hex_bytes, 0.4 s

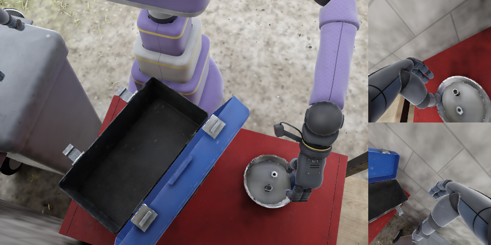R -337 481 317, 0 100 0, -28 0 -96, 83, tips 17 -11 104, 26 92 107, 7 92 107. L 229 805 132, -9 100 0, -3 0 100, 38, tips 17 -13 105, 26 -67 106, 7 -67 106. Camera 954, -4 94 34, 100 4 0

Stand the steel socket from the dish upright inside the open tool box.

8008008008008008000008008008008008008008008008007ED7F882E800800800888800800800800800800800800800
